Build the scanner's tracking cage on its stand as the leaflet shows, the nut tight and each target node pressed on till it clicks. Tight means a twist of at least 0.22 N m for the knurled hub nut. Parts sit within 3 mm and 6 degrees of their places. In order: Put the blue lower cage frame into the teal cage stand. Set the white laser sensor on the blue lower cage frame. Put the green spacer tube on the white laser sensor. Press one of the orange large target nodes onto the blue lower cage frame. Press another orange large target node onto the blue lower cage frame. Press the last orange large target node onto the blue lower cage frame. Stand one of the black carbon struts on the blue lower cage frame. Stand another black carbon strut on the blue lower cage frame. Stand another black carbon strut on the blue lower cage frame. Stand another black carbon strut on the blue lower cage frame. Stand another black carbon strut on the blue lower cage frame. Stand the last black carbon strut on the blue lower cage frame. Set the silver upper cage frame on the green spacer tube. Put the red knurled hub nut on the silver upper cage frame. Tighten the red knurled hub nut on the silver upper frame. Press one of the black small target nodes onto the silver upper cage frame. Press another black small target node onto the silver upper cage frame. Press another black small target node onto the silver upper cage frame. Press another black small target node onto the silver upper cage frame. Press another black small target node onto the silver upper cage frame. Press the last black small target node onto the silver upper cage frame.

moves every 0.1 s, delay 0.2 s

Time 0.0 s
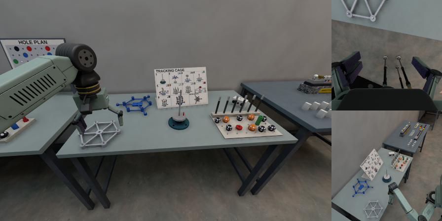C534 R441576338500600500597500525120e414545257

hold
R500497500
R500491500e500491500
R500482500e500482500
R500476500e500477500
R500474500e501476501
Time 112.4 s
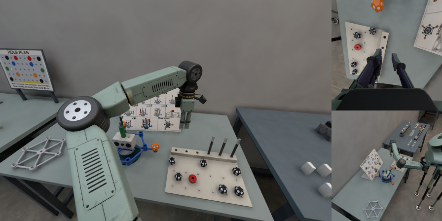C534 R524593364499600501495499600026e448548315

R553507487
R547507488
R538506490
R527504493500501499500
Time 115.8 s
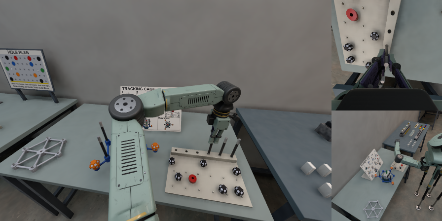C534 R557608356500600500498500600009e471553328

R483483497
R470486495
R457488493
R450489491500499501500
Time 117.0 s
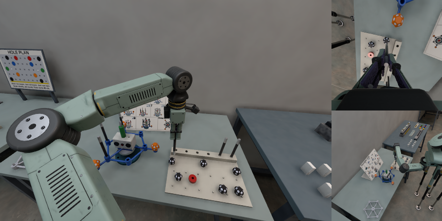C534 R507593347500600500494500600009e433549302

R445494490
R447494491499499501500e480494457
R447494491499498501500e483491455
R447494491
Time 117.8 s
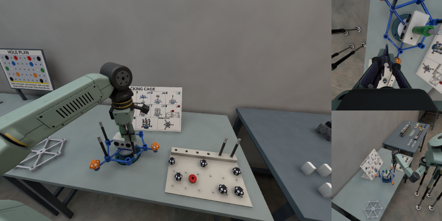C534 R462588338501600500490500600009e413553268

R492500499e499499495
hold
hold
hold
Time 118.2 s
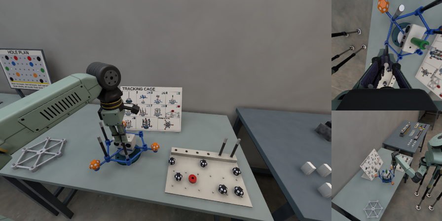C534 R456588337500600500489500599009e412551262

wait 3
R500502501499500500500
R500504501
R500506501499500501500
R500506500
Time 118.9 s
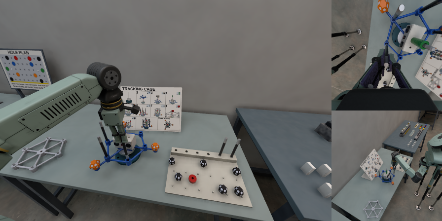C534 R456588337500600500489500599009e412551262

R501507500
R500510500
R500512500
R500512500
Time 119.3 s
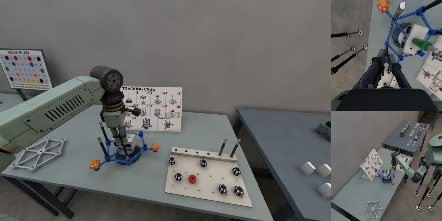C534 R456591338499600499489501599009e412552263

R500509500
R500506500
hold
R500501500
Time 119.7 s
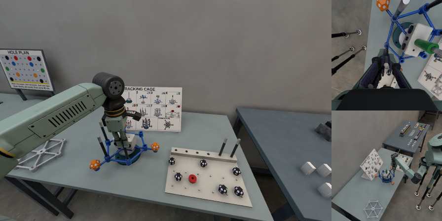C534 R456596338499600499489501599009e411554262

hold
hold
R500501500500500500517
hold
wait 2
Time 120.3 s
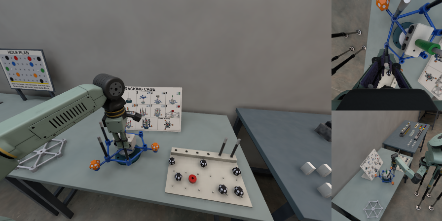C534 R456596338499600499489501599010e411554263

hold
hold
R500495500
R500488500
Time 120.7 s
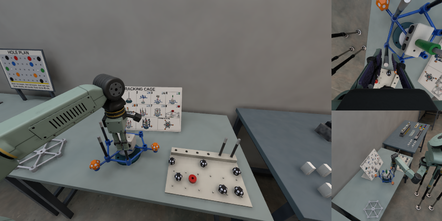C534 R456597338499600499489501599026e411554262

R500480500
R501474500
R507475501
R519483503
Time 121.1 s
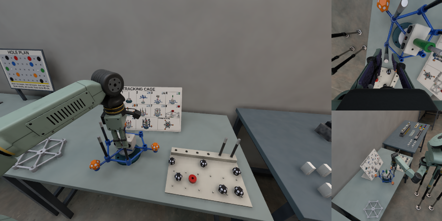C534 R456592338499600499489501599026e412552263

R533490505
R546495506
R554500507500501500500
R556503508500502499500
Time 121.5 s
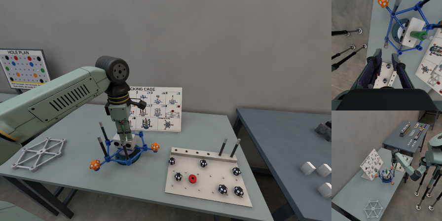C534 R464584339499600499489501599026e415546267

R556505508
R556506508500501499500e521502541
R556507508e524505544
R555508508501501499500e528502541
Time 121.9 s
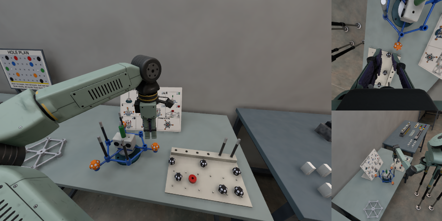C534 R488584342499600499491501600026e424541282

R556508508501502500500e530508543
R557509508e535509543
R555509508500501499500
R554509507501501499500
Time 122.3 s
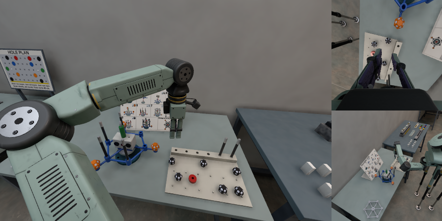C534 R512587346499600499493501600026e436543302

R556509507501501499500e542507532
R556510508501502499500e545515534
R556511509e547512529
R555510508501501499500
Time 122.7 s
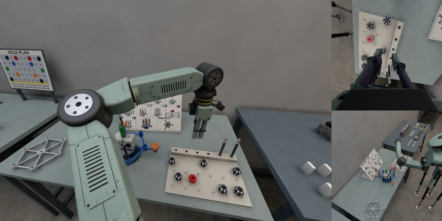C534 R536591349499600499495501600026e454544316

R552509507501501499500
R546509507
R535507506500501499500
R523505504
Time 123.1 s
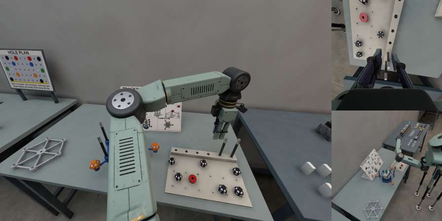C534 R560596352499600500497500600026e475548327

R511502503
R504501502
hold
hold
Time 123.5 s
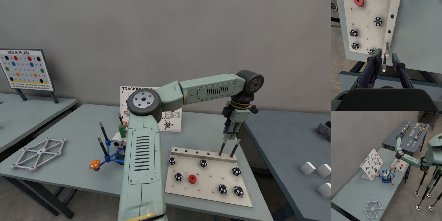C534 R571598354500600499498501600026e485549329

hold
hold
R499507500
R499515500501500500500
R500522500
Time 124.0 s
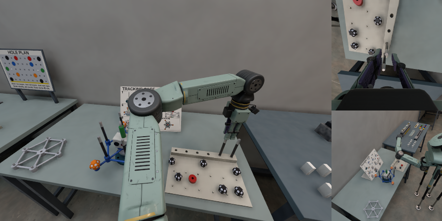C534 R571598354500600500498500600026e485549329

R500525500
R500522500
R499514500
R500506500
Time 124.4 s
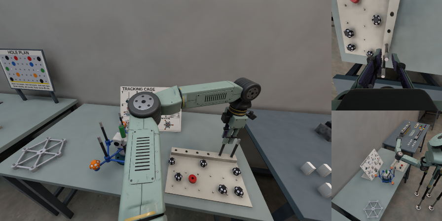C534 R571607354500600500498500600026e484553330

hold
hold
R500500500500500500474
hold
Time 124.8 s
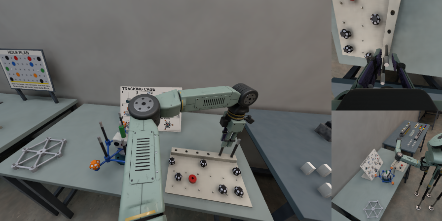C534 R571611354500600500498500600026e484555331

hold
hold
hold
hold
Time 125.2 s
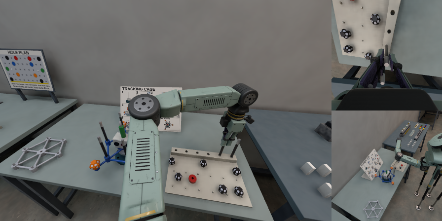C534 R571611354500600500498500600011e484555331

hold
hold
hold
hold
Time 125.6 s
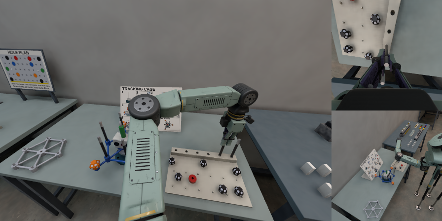C534 R571611354500600500498500600009e484555331

R500493500
R499487500
R498483500
R495482502
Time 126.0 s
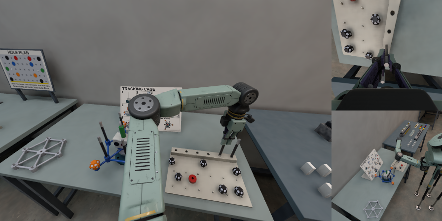C534 R571609354500600500498500600009e484554331

R485483505
R472486507
R460488510
R452490513
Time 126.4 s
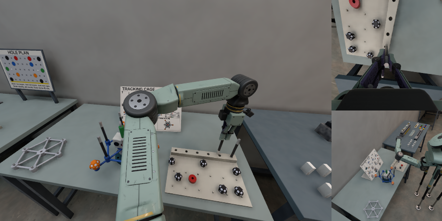C534 R566601355500600501498499600009e481551329

R450491514499499501500
R449492514499498501500
R449492513
R447492514500499500500
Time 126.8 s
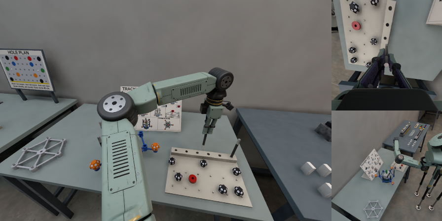C534 R546597360500600500497500600009e466550325

R449493514500499500500
R448494514500498501500
R447494514
R448494514500499500500
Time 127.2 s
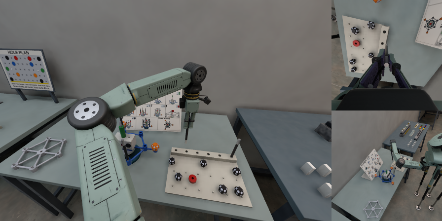C534 R523594366501600500495500600009e451550318

R449494514500499500500
R448494514500498501500
R448495514
R449495514
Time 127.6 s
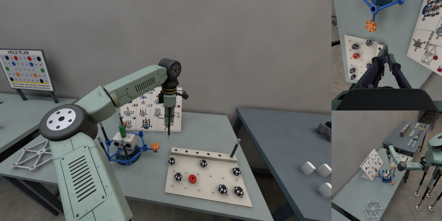C534 R501591372501600500493500600009e440552310

R450495514500499500500
R451496513500498500500
R454496512
R463496510
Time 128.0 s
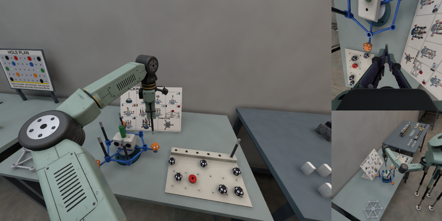C534 R478589378501600500491500600009e434553305

R474497507501499501500
R484499504
R493499502
hold
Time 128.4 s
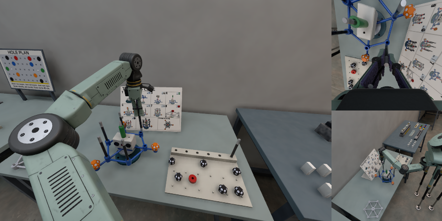C534 R464588382501600500490500599009e431553302

hold
hold
hold
hold
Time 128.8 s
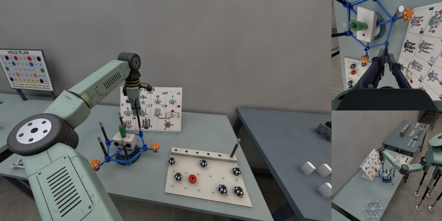C534 R463588382500600500489500599009e431553302

hold
R501503500
R502505500500500501500
R501506500
R501506500
R500508500
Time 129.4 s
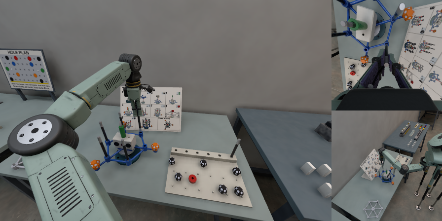C534 R463589382499600500490500599009e431553302

R500510500
R500512500
R500513500
R500510500
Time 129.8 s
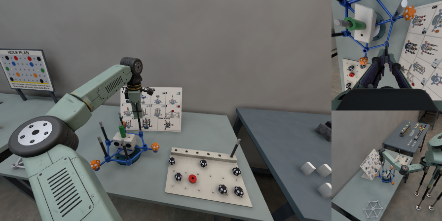C534 R463593382499600500489500599009e430555302

R500506500
hold
hold
R500501500499500500517
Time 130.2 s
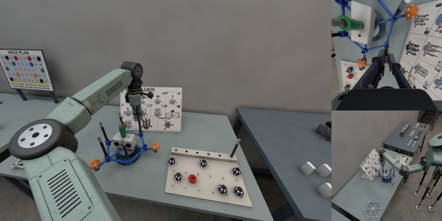C534 R463596382499600500489499599009e429557302

hold
hold
hold
hold
hold
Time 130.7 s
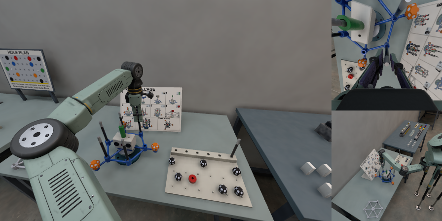C534 R463597382499600500489500599022e429557302

R500498500
R500492500
R500485500
R501478500
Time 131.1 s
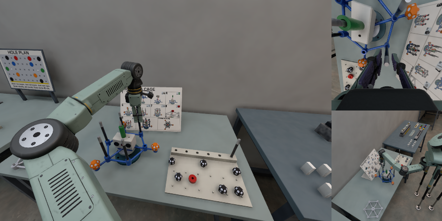C534 R463596382499600500489500599026e429557302

R502475499
R511481497
R522489495
R536496491
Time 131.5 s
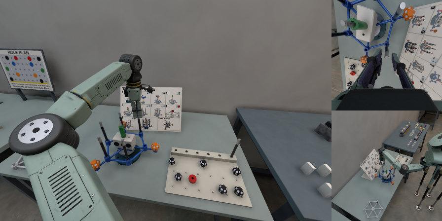C534 R464588382499600500490500599026e431553302

R547499488500501500500
R553502487
R554504486
R555505486500501499500
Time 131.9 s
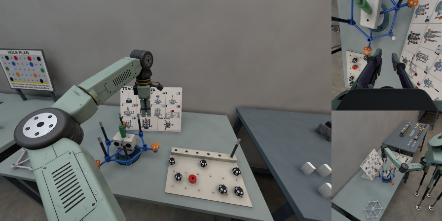C534 R478585378499600500490500600026e435550304

R554505486
R553506487500501499500
R554506487500502499500
R553506486
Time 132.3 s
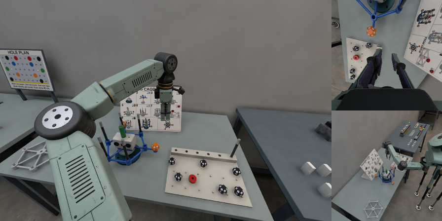C534 R502587373499600500491500600026e441549310

R554506486500501500500
R555507486500501500500
R555508486500501499500
R554508486500502499500
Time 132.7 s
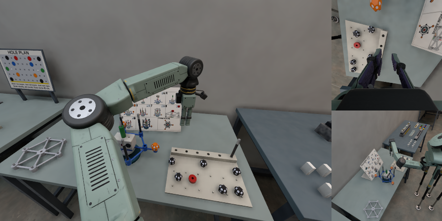C534 R525590367499600500493500600026e452547317

R553507487
R555507486
R555507486500501499500
R554507486
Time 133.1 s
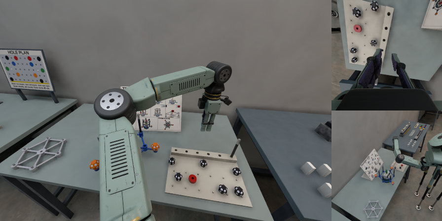C534 R548593361499600500495500600026e468547324

R552508487500501499500
R548507488
R540506490500501499500
R528504493
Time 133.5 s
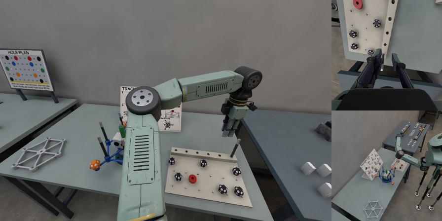C534 R572596355499600500496500600026e487547329

R516502496
R507501499
R502501500501501500500
R500500500
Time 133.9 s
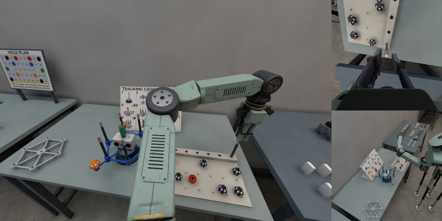C534 R585598352500600499497501600026e498548329

hold
hold
hold
R500507500
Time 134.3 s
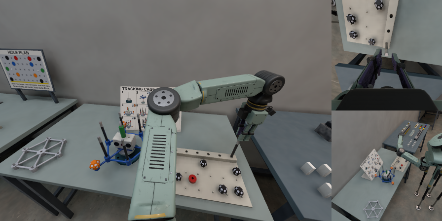C534 R585598352500600500498500600026e499548329

R500515500
R500523500499499500500
R500526500
R500522500
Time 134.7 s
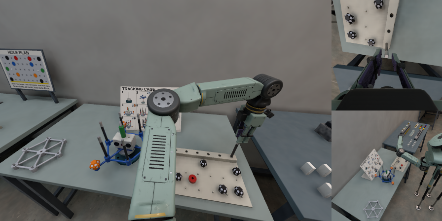C534 R585602351500600500498500600026e498550330

R500514500
R500507499
hold
hold
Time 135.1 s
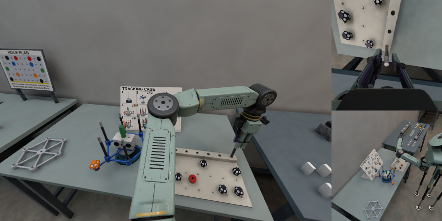C534 R585611351500600500497500600026e498554331

R500499500500500500474
hold
hold
hold
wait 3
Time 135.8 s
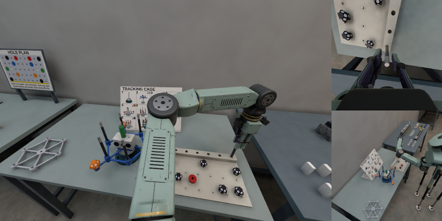C534 R585611351500600500497500600026e498554331

hold
hold
hold
hold
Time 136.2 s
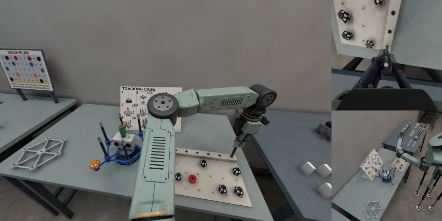C534 R585611351500600500497500600010e498554331

hold
hold
hold
R500494501
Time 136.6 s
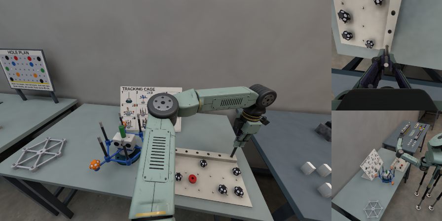C534 R585611351500600500497500600009e498554331

R500487501
R498481500
R494480500
R481479501
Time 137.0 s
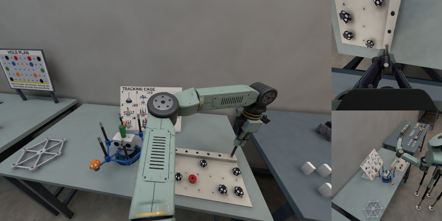C534 R585608352500600499497501600009e498553331

R467480502
R456482503
R450483503500499500500
R446484503
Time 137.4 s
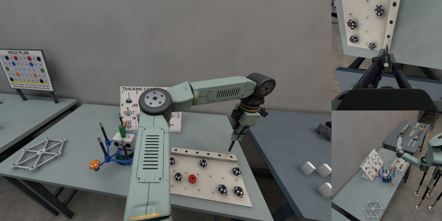C534 R577599352500600500497500600009e490548329

R445485503499499501500
R445487503499499501500e456500485
R444488503499498501500
R445488503
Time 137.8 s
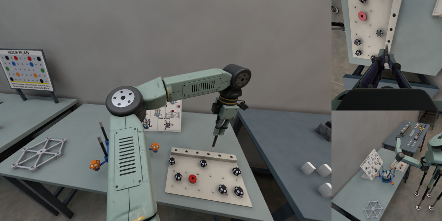C534 R555592353501600500496500600009e470545324

R446488504499499501500
R446489504
R445490503500499501500
R444490503500498501500
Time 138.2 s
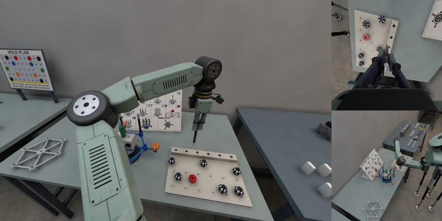C534 R531586355500600500494500600009e452546316

R445491503
R445493504499499501500
R444495504
R443498504500498501500
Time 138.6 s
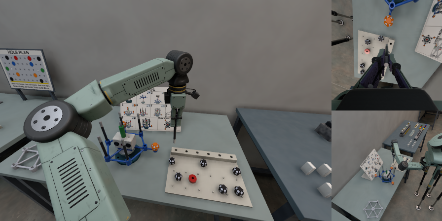C534 R507582356500600500492500600009e437547305

R446502504e478502473
R453508503e483496473
R464513502500499501500e487500480
R479515501e491506489
